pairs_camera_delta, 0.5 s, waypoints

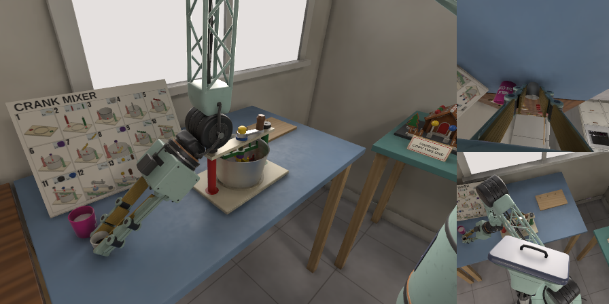R -273 191 560, -67 74 -5, 54 44 -71, 35. Base. Camera 488, 3 -86 -51

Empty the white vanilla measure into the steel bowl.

position x=+18 y=-62 z=-15 rotation rx=-0.1 ry=-0.3 rz=+0.1 grip=-5 | base forward=+0 left=+0 turn_left=+0.0
